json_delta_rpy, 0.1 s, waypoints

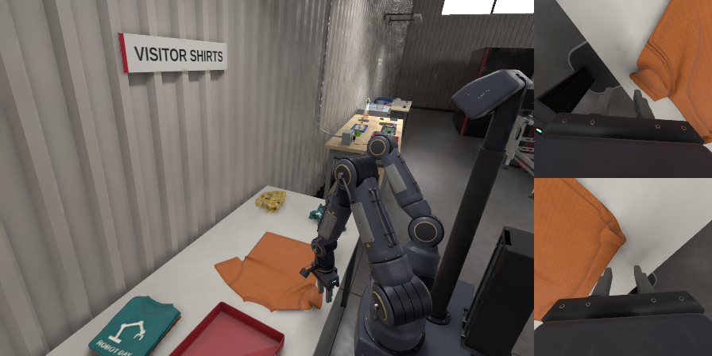R 424 -259 88, -4 1 -100, -60 -80 1, 39. L 306 49 86, -11 -7 -99, 86 -51 -6, 39. Base. Camera 37 853 889, 52 -76 -39, -81 -58 4

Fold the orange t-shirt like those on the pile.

{"right": {"position": {"x": 4.4, "y": 0.7, "z": -4.0}, "rotation": {"roll": -0.2, "pitch": -0.7, "yaw": -7.7}}, "left": {"position": {"x": 3.9, "y": -2.1, "z": -4.0}, "rotation": {"roll": 1.1, "pitch": -1.3, "yaw": 9.1}}, "base": {"forward": 0.3, "left": 0.0, "turn_left": 0.0}}
